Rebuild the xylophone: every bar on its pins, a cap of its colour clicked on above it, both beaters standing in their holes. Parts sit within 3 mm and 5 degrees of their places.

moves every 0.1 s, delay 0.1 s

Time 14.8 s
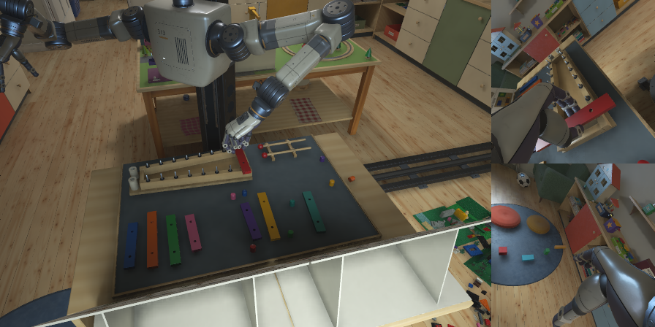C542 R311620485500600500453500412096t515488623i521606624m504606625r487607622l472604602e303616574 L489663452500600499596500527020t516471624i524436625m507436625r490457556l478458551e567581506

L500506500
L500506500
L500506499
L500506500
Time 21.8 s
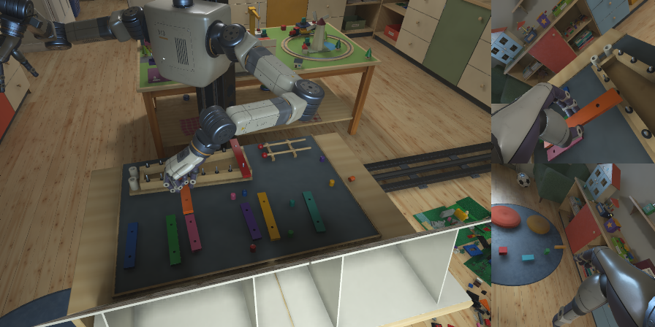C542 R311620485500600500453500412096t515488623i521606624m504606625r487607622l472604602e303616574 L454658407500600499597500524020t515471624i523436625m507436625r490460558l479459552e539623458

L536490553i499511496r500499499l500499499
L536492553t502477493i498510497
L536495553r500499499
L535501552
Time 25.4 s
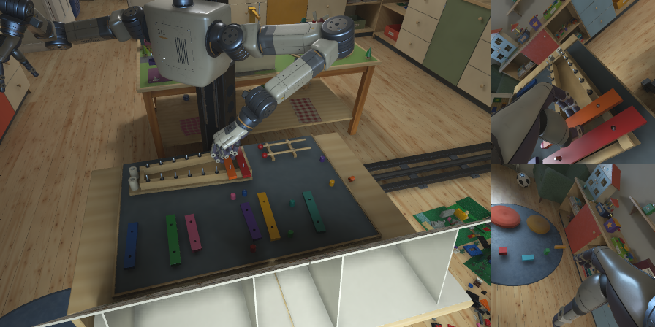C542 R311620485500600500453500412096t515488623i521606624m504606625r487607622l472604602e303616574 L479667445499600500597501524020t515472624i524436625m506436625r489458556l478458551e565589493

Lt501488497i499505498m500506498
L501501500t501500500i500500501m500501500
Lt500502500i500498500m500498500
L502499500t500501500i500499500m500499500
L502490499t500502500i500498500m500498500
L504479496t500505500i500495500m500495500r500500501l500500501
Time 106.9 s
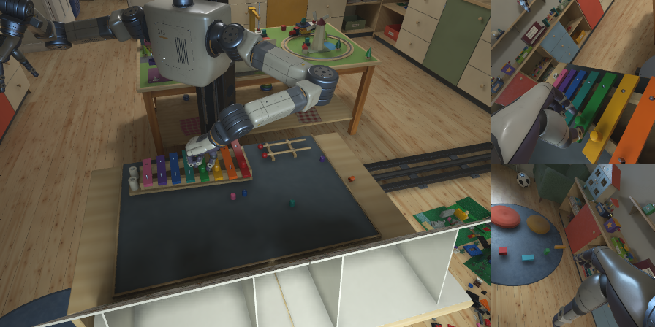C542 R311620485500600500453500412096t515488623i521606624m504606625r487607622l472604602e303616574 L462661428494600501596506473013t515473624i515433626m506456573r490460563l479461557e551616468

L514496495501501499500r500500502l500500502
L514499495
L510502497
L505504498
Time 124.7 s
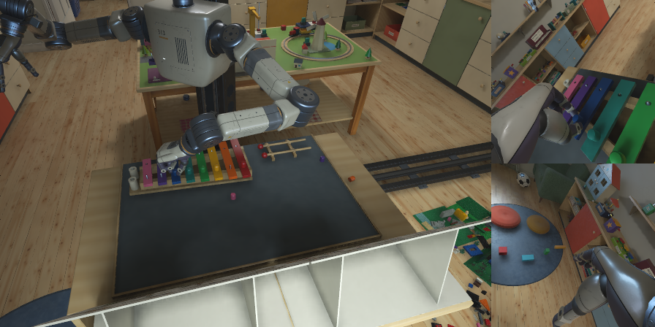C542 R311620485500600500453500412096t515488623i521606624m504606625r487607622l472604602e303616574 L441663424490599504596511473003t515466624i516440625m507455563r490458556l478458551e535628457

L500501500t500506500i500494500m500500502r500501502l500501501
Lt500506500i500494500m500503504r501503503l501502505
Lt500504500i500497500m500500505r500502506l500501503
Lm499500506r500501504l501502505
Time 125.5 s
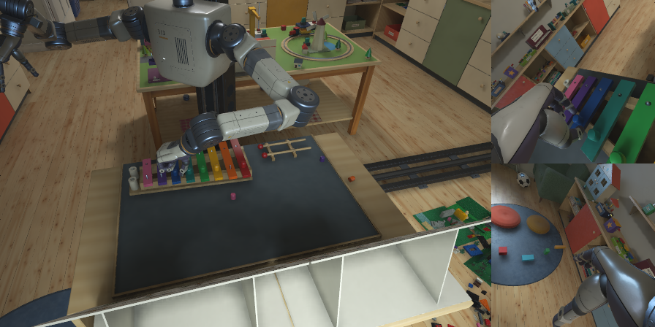C542 R311620485500600500453500412096t515488623i521606624m504606625r487607622l472604602e303616574 L441663424490599504596511473013t515473624i515433626m506457572r490460562l479461558e535628457

L503490499499501500500r500500502
L508493497498501498500r500500502
L512496496498501497500
L512498496498500497500
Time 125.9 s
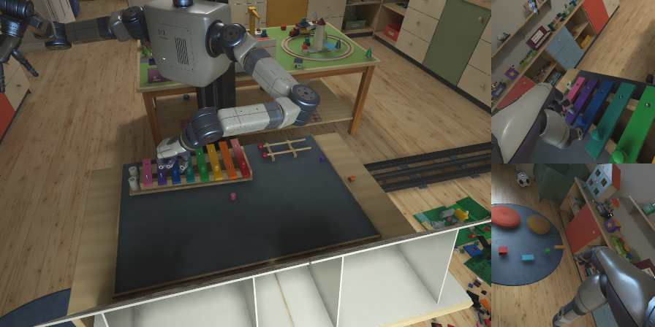C542 R311620485500600500453500412096t515488623i521606624m504606625r487607622l472604602e303616574 L443659424491599503596510473013t515473624i515433626m507457574r490460565l478461560e536626457

L509501497499500498500
L505504499
L501507500
L500509499
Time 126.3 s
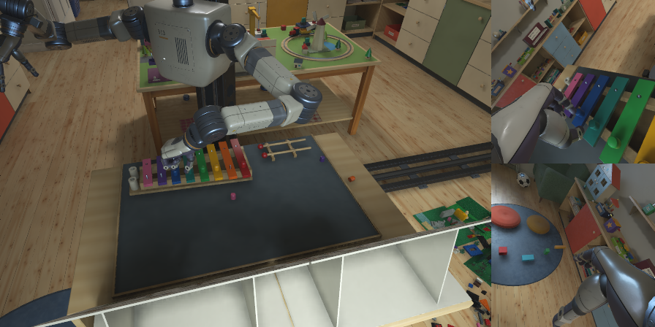C542 R311620485500600500453500412096t515488623i521606624m504606625r487607622l472604602e303616574 L446659423494600502596507472013t515473624i515433626m507457574r490460566l478461560e537625458

L500512499
L501515499
L501516499
hold
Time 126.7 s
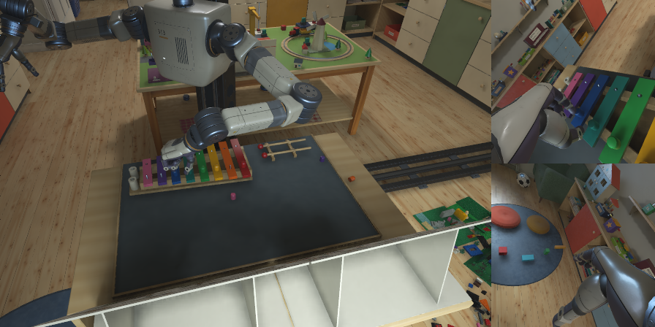C542 R311620486500600500453500412096t515488623i521606624m504606625r487607622l472604602e303616574 L446660423492600501596508472013t515473624i515433625m507457574r490460566l478461560e537626458

hold
hold
L502511499e500498499
L502507499
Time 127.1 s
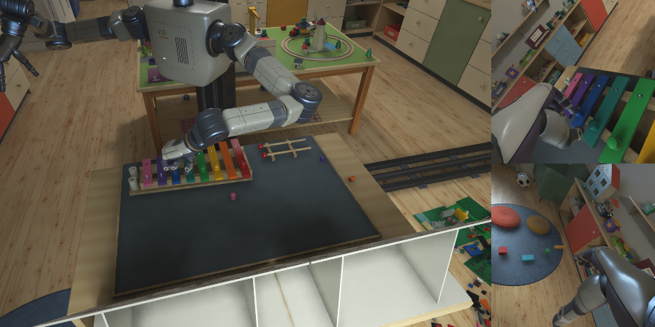C542 R311620486500600500453500412096t515488623i521606624m504606625r487607622l472604602e303616574 L446660423491600501596509472013t515473624i515434625m507457574r490460566l478461560e538626458

L502503500
L502498500i501500501
L508494499
L516490496i501501500
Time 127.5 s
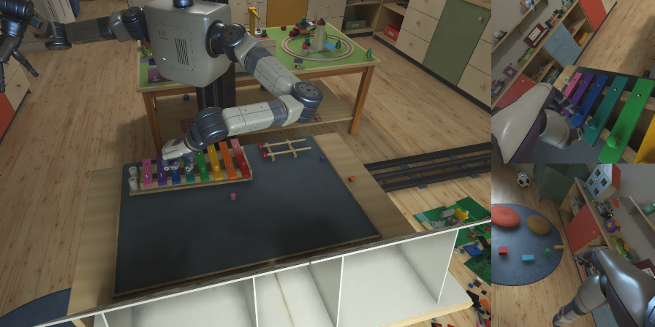C542 R311620485500600500453500412096t515488623i521606624m504606625r487607622l472604602e303617574 L446660423493600502596507472014t515473624i515432626m507457574r490460566l478461560e538625458

L532494492499500499500
L546503488i499501499
L556512486500500499500
L559518485500500499500i499500500
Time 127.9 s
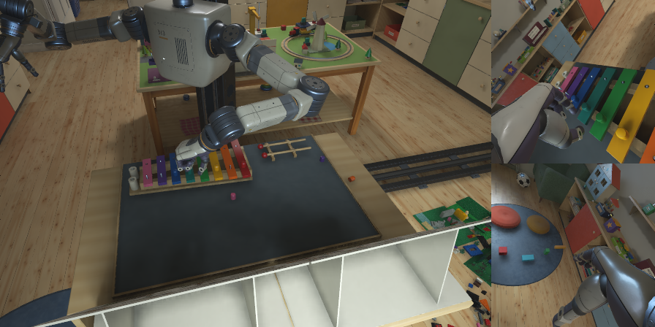C542 R311620485500600500453500412096t515488623i521606624m504606625r487607622l472604602e303616574 L459659419494600501596506472013t515473624i515434625m507457574r490460566l478461560e543621462

L557522486
L553525486500500499500
L541525490500500499500
L527523493
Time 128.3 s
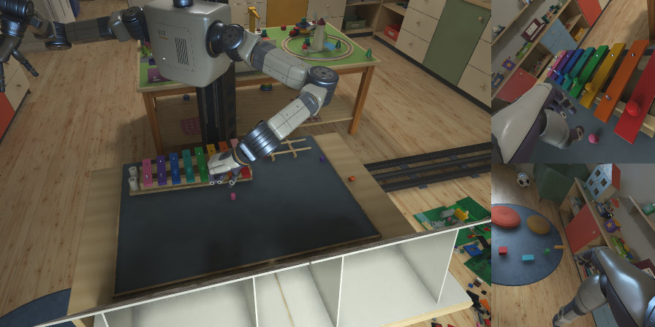C542 R311620485500600500453500412096t515488623i521606624m504606625r487607622l472604602e303616574 L480667414495600501596505472013t515473624i515433626m507457574r490460566l478461560e551617469

L513515497
L504507499500500499500
hold
hold
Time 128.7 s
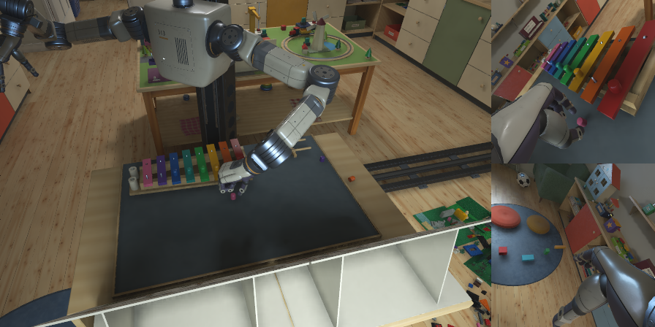C542 R311620485500600500453500412096t515488623i521606624m504606625r487607622l472604602e303616574 L486672413496600501596505472013t515473624i515433626m507457574r490460566l478461560e552617470

hold
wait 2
L499499500
hold
hold
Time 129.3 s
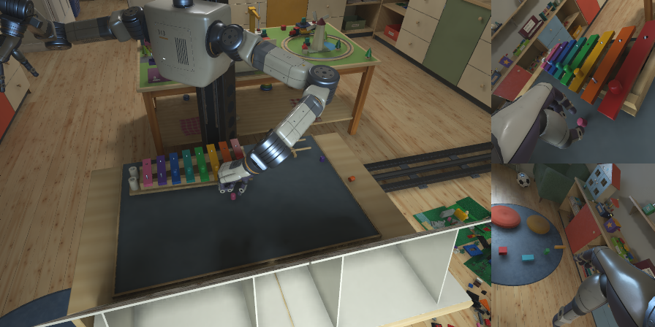C542 R311620485500600500453500412096t515488623i521606624m504606625r487607622l472604602e303616574 L485672413496600501596504472013t515473624i515433626m507457574r490460566l478461560e552617470

hold
L501504500
L501508499500499500500
L501511499
L500511499t500496500i501506500
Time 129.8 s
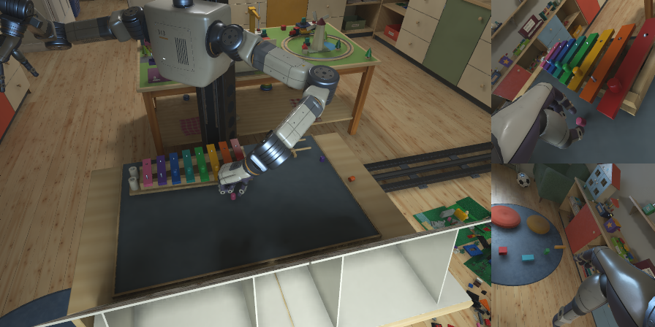C542 R311620485500600500453500412096t515488623i521606624m504606625r487607622l472604602e303616574 L485673413496600501596504473013t515473624i515433626m507457574r490460566l478461560e552617470

L500509500
L500506500i501506500
Lt500497500i501506500
Lt500497500i500506500
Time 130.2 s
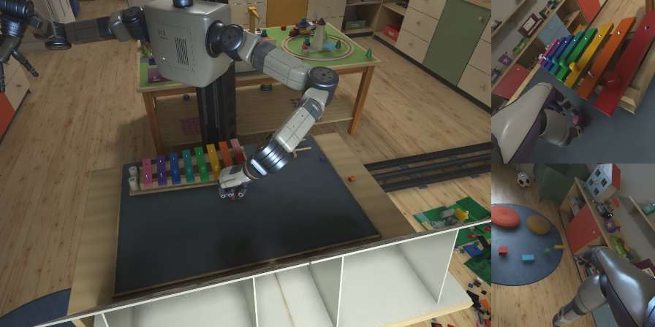C542 R311620485500600500453500412096t515488623i521606624m504606625r487607622l472604602e303616574 L485676412496600501596504473007t515470624i516439626m507457574r490460566l478461560e552618470

Lt500497500i500504500
L500498500t500495499i500506498l500500499
L499491500t501489496i502512495m500500497r500499498l501500497
L496481501t501483494i503517493r500500497
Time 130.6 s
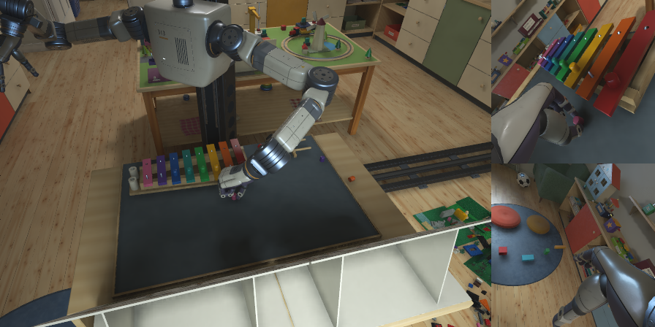C542 R311620485500600500453500412096t515488623i521606624m504606625r487607622l472604602e303616574 L485676412496600501596504473004t515469624i516442626m507457574r490460565l478461559e552618470

L483474502m500500497e497494495
L469472504t502483495i503516494m500500497r500500497l501500497e493500492
L455474506t502488497i502511496m500500497r500500497e486508486
L448478507t501493498i501507498m500500497e481512482
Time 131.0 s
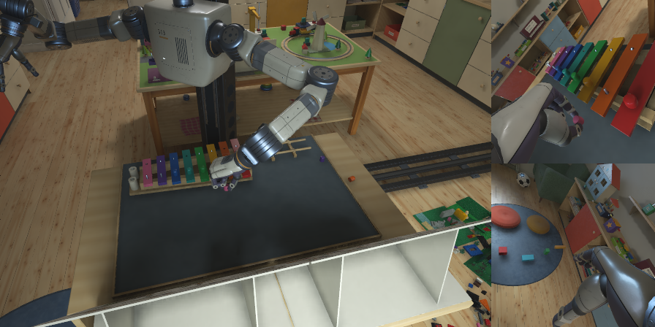C542 R311620485500600500453500412096t515488623i521606624m504606625r487607622l472604602e303616574 L478667413496600501596504473003t515468624i516443625m507457570r490460562l479461556e551617468

L444481507m500500497r500500497l500500498
L443483507500500501500m500500497
L443486507m500500497r500499498l500499498
L443488507
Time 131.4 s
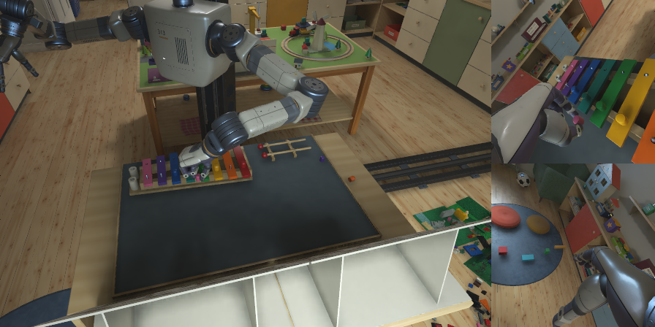C542 R311620485500600500453500412096t515488623i521606624m504606625r487607622l472604602e303616574 L457660416496600501596504473004t515468624i516443626m507457566r490460559l479461553e542622461

L442491507m500499498r500499499
L442493508500500501500e462509478
L444498507r499499499l500499499e462507480
L447501507
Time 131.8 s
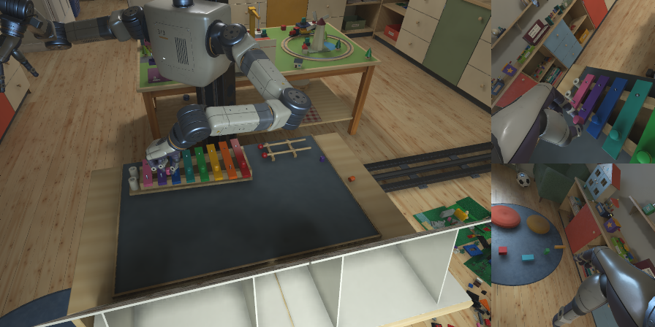C542 R311620485500600500453500412096t515488623i521606624m504606625r487607622l472604602e303616574 L435656419495600501596505473004t515468624i516443626m507456564r491459558l479460552e528627452

L459508505
L473512504
L488510502
L496505501
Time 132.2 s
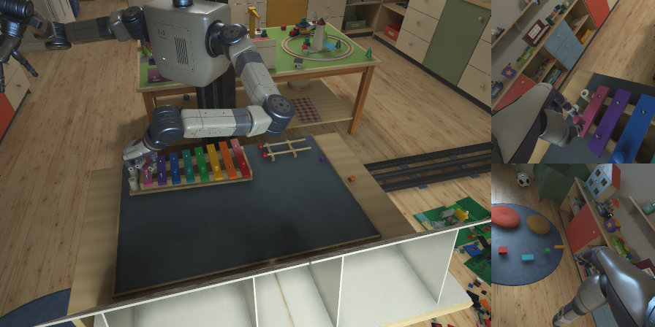C542 R311620485500600500453500412096t515488623i521606624m504606625r487607622l472604602e303616574 L420659421495600501596505473004t515468624i516443626m507455564r490459557l478459552e516629447

hold
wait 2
L500500500501500500500
L499501499502500498500
L499502498
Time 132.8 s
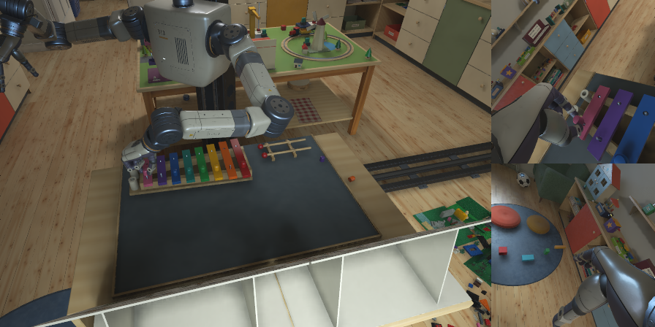C542 R311620485500600500453500412096t515488623i521606624m504606625r487607622l472604602e303616574 L420660421495600501596505473004t515468624i516443626m507455564r490459557l478459552e516630447

L499504499
L500506500
L500506500
L500506500
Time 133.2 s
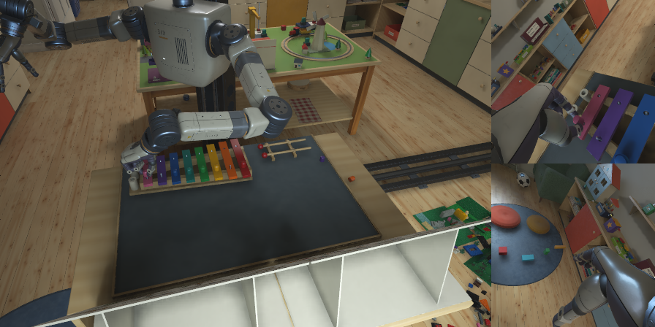C542 R311620485500600500453500412096t515488623i521606624m504606625r487607622l472604602e303616574 L420661421497600503596504473004t515468624i516443626m507455564r490459557l478459552e514630447

L500506500
L500505500
hold
hold
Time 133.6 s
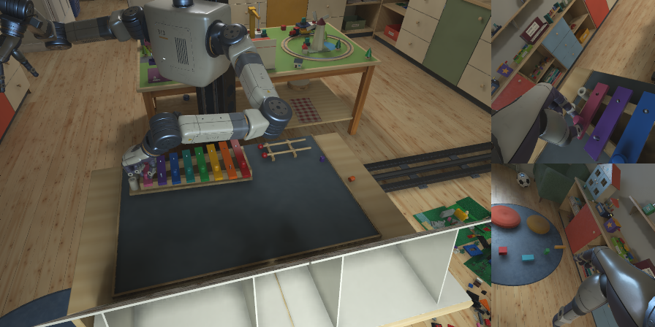C542 R311620485500600500453500412096t515488623i521606624m504606625r487607622l472604602e303616574 L420663421496600503596504473004t515468624i516443626m507455564r490459557l478459552e514631447

L500501500
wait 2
L501502500t501492498i501508497r500499499
Lt502490498i502510497
Lt501492498i501508497
Lt501490498i501510497r500499499
Lt501489497i502512496m500499499
Lt501491498i502510497m500500499
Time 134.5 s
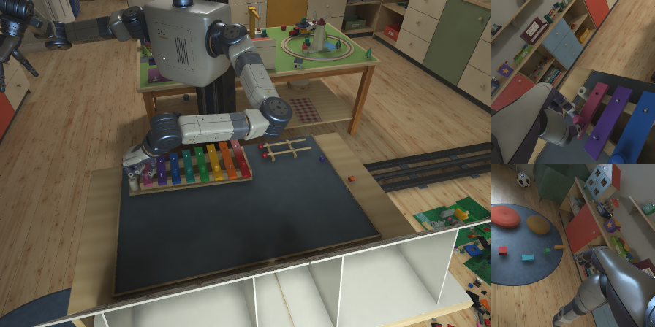C542 R311620485500600500453500412096t515488623i521606624m504606625r487607622l472604602e303616574 L420663421496600503596504473004t515468624i516443626m507455564r490457556l478459551e515631447

Lt500497499i500503499m500501500
L501502500t500501500i500499500m500501501r500501500
Lt500504500i499497500
Lt500505500i499495500
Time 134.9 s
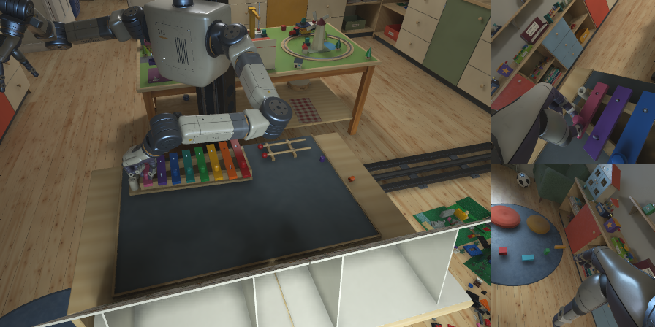C542 R311620485500600500453500412096t515488623i521606624m504606625r487607622l472604602e303616574 L420664421496600503596504473005t515469624i516441626m507456564r490458556l478459551e515631447

L501500500t500507500i499491499m500501503r500500503l500500503
Lt500502500i499493499m499501507r500501504l500501503
L500495500i500496500r500501508l501503504
L500492500l501502505
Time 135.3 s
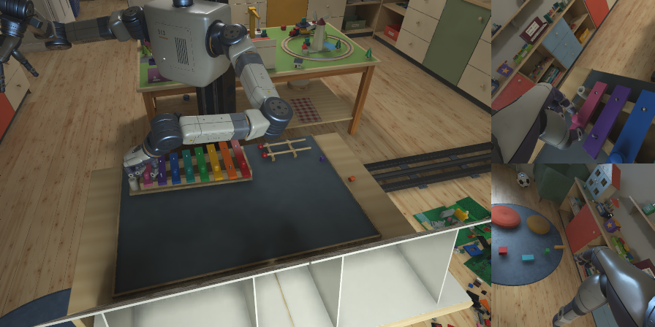C542 R311620485500600500453500412096t515488623i521606624m504606625r487607622l472604602e303616574 L421664421496600503596504473014t515474624i515433625m506457569r490459560l478459554e515631447

L500489500m500500502
L501489500m500500502r500500502
L506491498500500501500m500500502l500500501
L512494496m500500502l500500501
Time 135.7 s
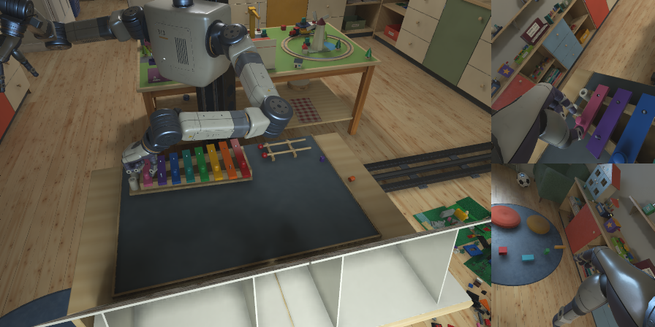C542 R311620485500600500453500412096t515488623i521606624m504606625r487607622l472604602e303616574 L421660421496600503596504473013t515473624i515432626m506457572r490459565l479461558e515630447

L515498495500500502500m500499502
L513499496
L508503498
L503505499
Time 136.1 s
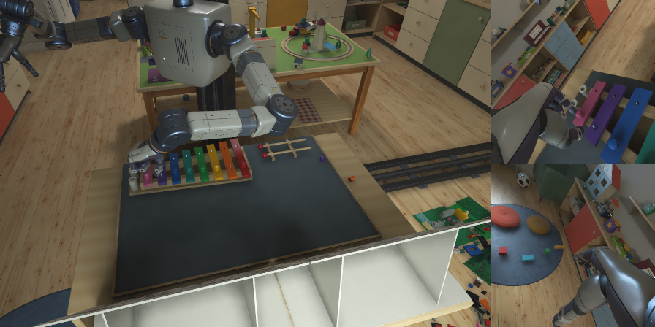C542 R311620485500600500453500412096t515488623i521606624m504606625r487607622l472604602e303616574 L426659419494600503596506473013t515473624i515433626m506457574r490459566l479461559e519630448

L500508499
L500510499
L501514498
L501517498500500499500
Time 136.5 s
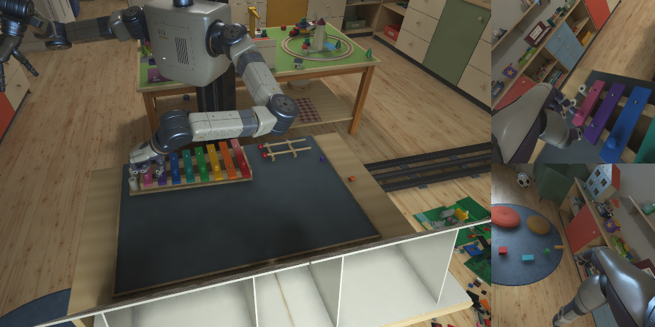C542 R311620486500600500453500412096t515488623i521606624m504606625r487607622l472604602e303616574 L425660419493600502596507473013t515473624i515434625m506457574r490459566l479461559e519630449

hold
Li499499501
L502516498
Li499498501
hold
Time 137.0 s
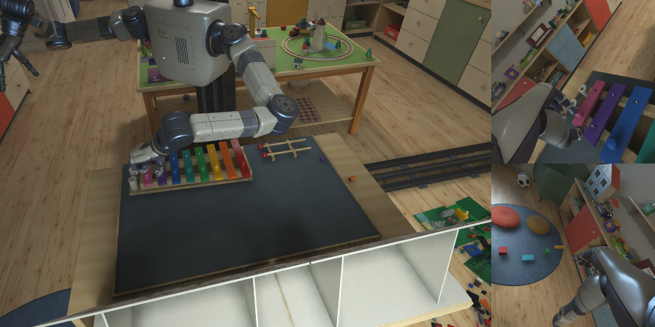C542 R311620486500600500453500412096t515488623i521606624m504606625r487607622l472604602e303616574 L425660419491600502596509473013t515473624i515435625m506456574r490459566l479461559e519631449

L502513498
L502509498i499497501
L502505498
L501501499i499497501
L501495497500498498500i499498501
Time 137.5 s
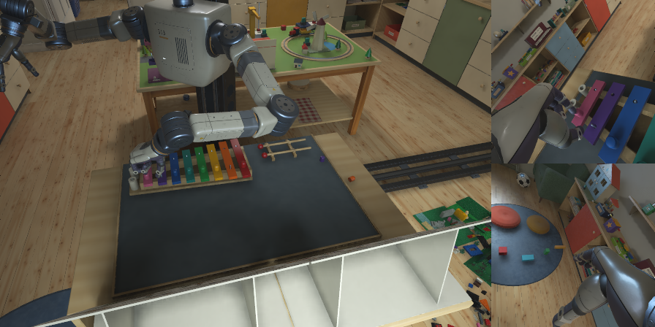C542 R311620485500600500453500412096t515488623i521606624m504606625r487607622l472604602e303616574 L426660419493600503596508473014t515473624i515433625m506456574r490459566l479461559e519631449

L503487492501495498500i499499501
L505481485503490499500i500501500e501489497
L509481479506485499500e502487497
L510486475507482499500
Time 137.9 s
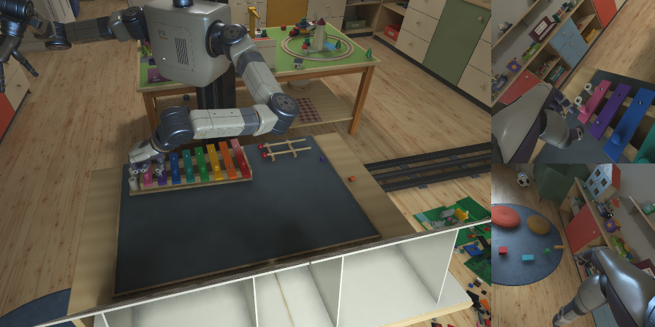C542 R311620485500600500453500412096t515488623i521606624m504606625r487607622l472604602e303616574 L427655416494600505598507481014t515473624i515432626m506456574r490459566l479461559e519629448

L511492472508481500500i500501499
L510498475507483500500
L508504481505487500500i500501500
L505506488503492500500
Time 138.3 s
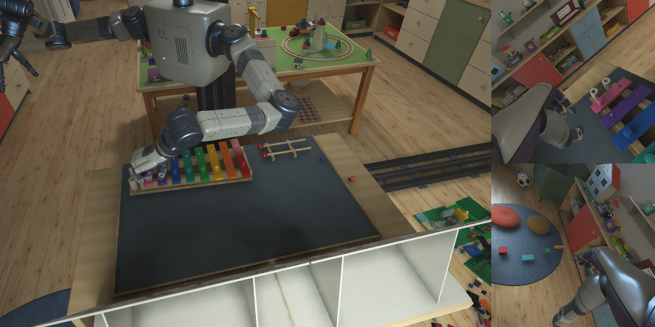C542 R311620485500600500453500412096t515488623i521606624m504606625r487607622l472604602e303616574 L431652406492599513600507505013t515473624i515433625m506456574r490459566l479461559e520626448

hold
hold
hold
hold
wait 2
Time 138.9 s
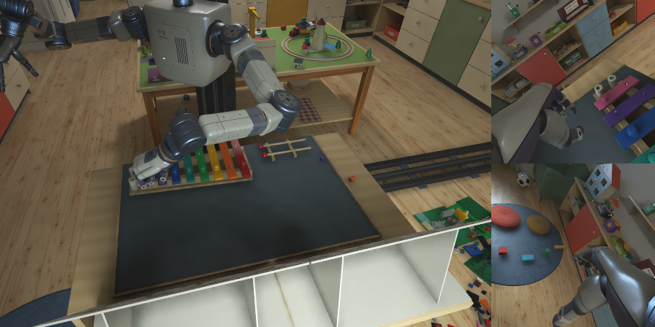C542 R311620485500600500453500412096t515488623i521606624m504606625r487607622l472604602e303616574 L432654404492599515599507510013t515473624i515433626m506456574r490459566l479461559e520626448

hold
L500499500
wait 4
B501499505
B502498515
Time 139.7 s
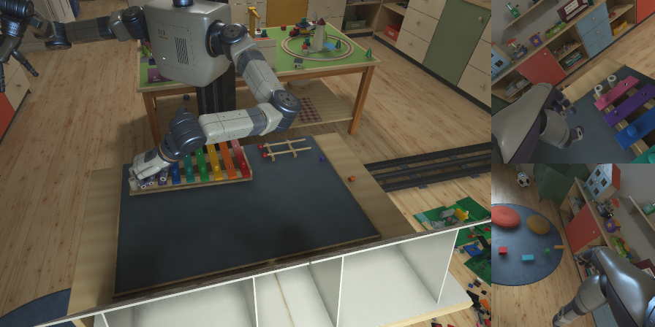C542 R311620485500600500453500412096t515488623i521606624m504606625r487607622l472604602e303616574 L432653404492599515599507510013t515473624i515433626m506456574r490459566l479461559e520626448

B503496527
B505494538
B507493547
B507491556
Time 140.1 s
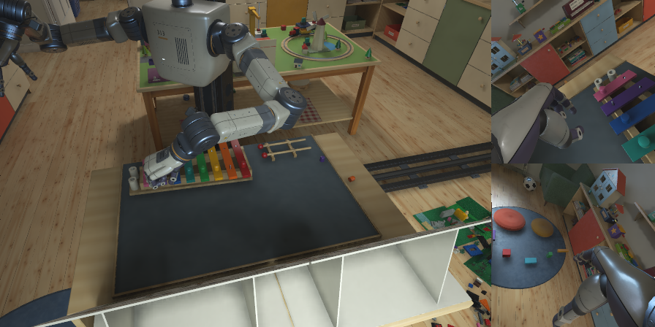C542 R315620476500600500459500409096t515488623i521606624m504606625r487607622l472604602e301616564 L441653403491599514598507516013t515473624i515433626m506456574r490459566l479461559e526626453

B507489564
L500500501 B509487572
B509486577
B508485580
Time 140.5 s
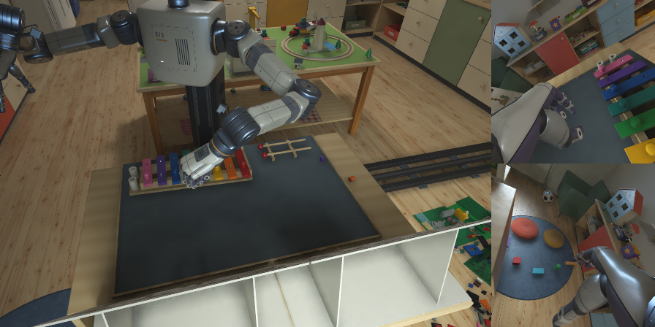C542 R327620453500600500476500403096t515488623i521606624m504606625r487607622l472604602e298616537 L464653404488599512594507534013t515473624i515433626m506456574r490459566l479461559e540626468

B508484583
B507483584
B505483584
B504483581
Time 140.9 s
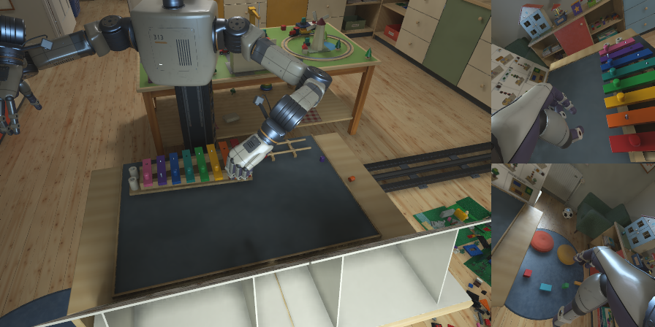C542 R349620428500600500499500400096t515488623i521606624m504606625r487607622l472604602e301616503 L494654413486599509583507555013t515473624i515433626m506456574r490459566l479461559e552626493

B504484576
B503485571
B501487566
B500488558
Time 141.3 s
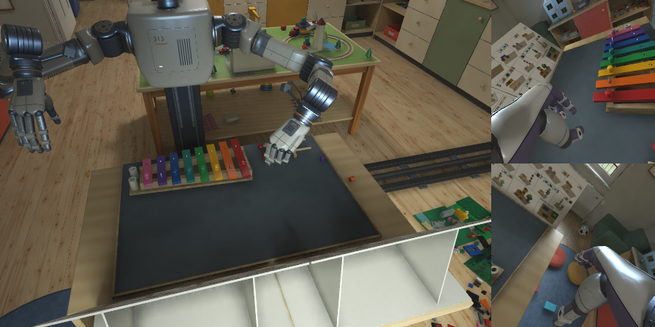C542 R374620412500600500521500402096t515488623i521606624m504606625r487607622l472604602e310616474 L518654428484599506569507572013t515473624i515433626m506456574r490459566l479461559e558626519

B500490549
B499492538
B499495528
B500497516
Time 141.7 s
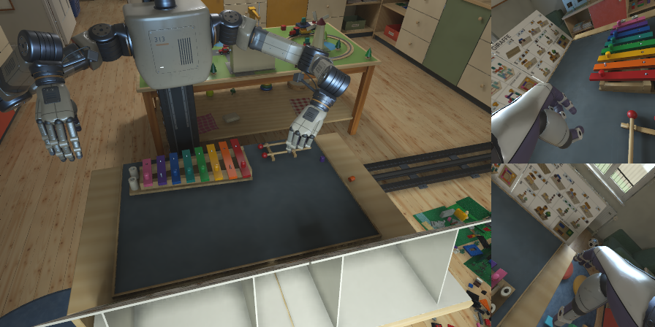C542 R392620405500600500535500406096t515488623i521606624m504606625r487607622l472604602e320616458 L533654443483599503558507581013t515473624i515433626m506456574r490459566l479461559e558626539

hold
hold
hold
hold
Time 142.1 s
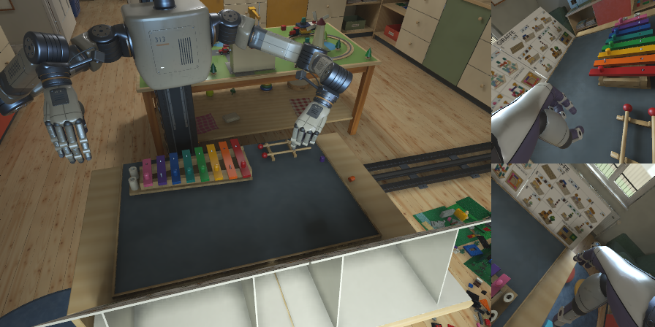C542 R396620404500600500538500407096t515488623i521606624m504606625r487607622l472604602e322616455 L535654446483599503555507583013t515473624i515433626m506456574r490459566l479461559e558626542

hold
L506501499501496501500
L512503497502492502500
L521505496503487504500
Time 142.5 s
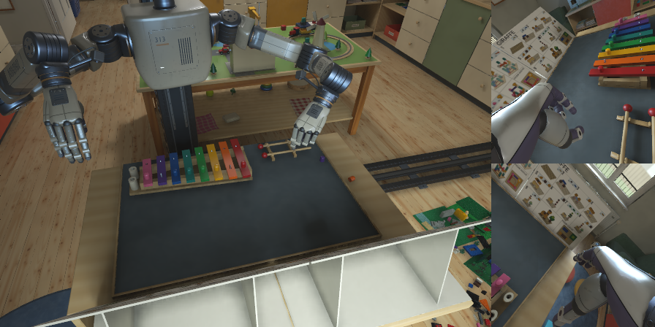C542 R396620404500600500538500407096t515488623i521606624m504606625r487607622l472604602e322616455 L535654446483599503555507584013t515473624i515433626m506456574r490459566l479461559e558626542

L526506495504484506500
L530507495504482507500
L531508494504481507500
L531509495503481506500
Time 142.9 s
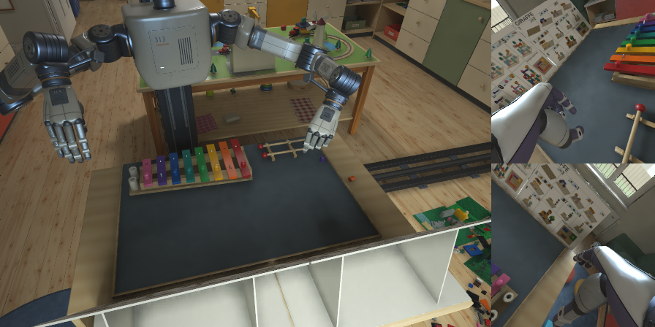C542 R396620404500600500538500407096t515488623i521606624m504606625r487607622l472604602e322616455 L544656444476597504537506593013t515473624i515433626m506456574r490459566l479461559e558626543

L530508495503481506500
L530509495502481507500
L530509494502481507500
L531511495501481507500
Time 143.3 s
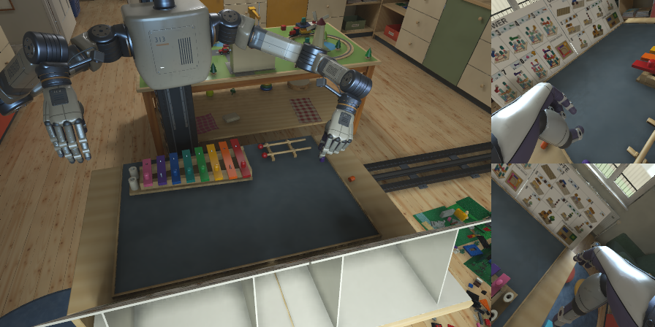C542 R396620404500600500538500407096t515488623i521606624m504606625r487607622l472604602e322616455 L555659442466594500512504599013t515473624i515433626m506456574r490459566l479461559e558627544

L531510495501481507500
L530511496500481508500
L530512495500481508500
L530514495499480508500
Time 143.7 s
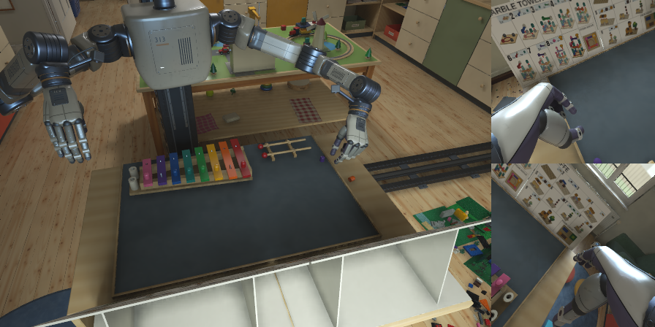C542 R396620404500600500538500407096t515488623i521606624m504606625r487607622l472604602e322616455 L567662440458590492487502599013t515473624i515433626m506456574r490459566l479461559e557628544

L530515495499481507500e499502500
L529517496499481507500
L527519496498482506500
L521521497498486505500
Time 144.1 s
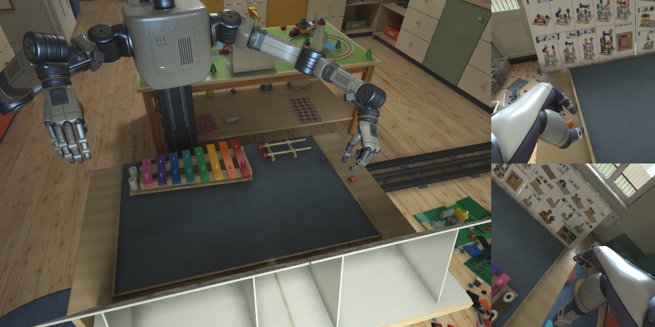C542 R396620404500600500538500407096t515488623i521606624m504606625r487607622l472604602e322616455 L578668437452586480463501593013t515473624i515433626m506456574r490459566l479461559e557629543

L514520498499491503500
L507513499500495502500
hold
L500501500
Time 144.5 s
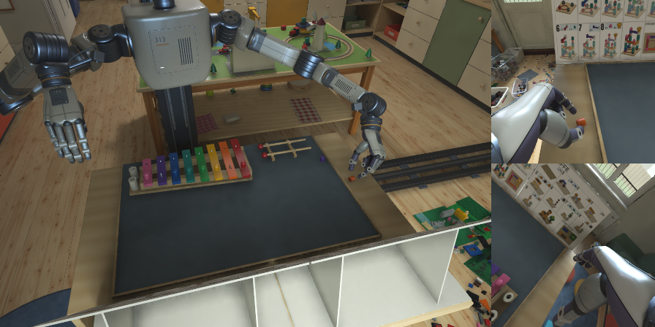C542 R396620404500600500538500407096t515488623i521606624m504606625r487607622l472604602e322616455 L584675436451583472450499586013t515473624i515433626m506456574r490459566l479461559e555632542

hold
hold
L499504499499501499500
L497507497
